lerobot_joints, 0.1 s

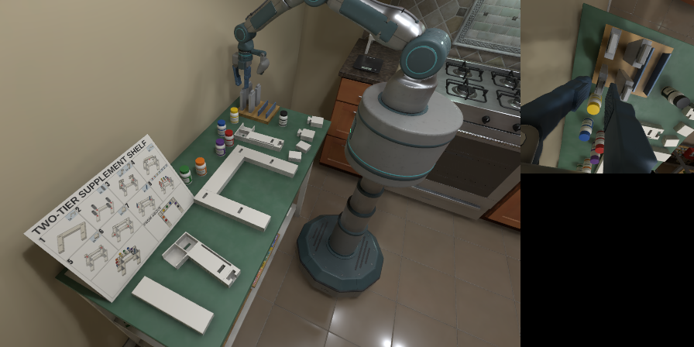R joints 7 67 63 0 49 -100, 728 -85 158, 0 0 -100, -100 -4 0, 26. Torso joints 434. Base. Camera 115 1016 844, 29 -63 -72, -89 -45 4
{"j1.pos": 7.0, "j2.pos": 67.1, "j3.pos": 63.4, "j4.pos": 0.3, "j5.pos": 49.4, "j6.pos": -99.6, "grip.pos": 29, "t1.pos": 434.3, "forward.pos": 0.0, "left.pos": 0.0, "turn_left.pos": 0.0}

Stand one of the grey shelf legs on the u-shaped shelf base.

{"j1.pos": 7.1, "j2.pos": 69.8, "j3.pos": 62.1, "j4.pos": 0.3, "j5.pos": 47.9, "j6.pos": -99.6, "grip.pos": 29, "t1.pos": 434.3, "forward.pos": 0.0, "left.pos": 0.0, "turn_left.pos": 0.0}
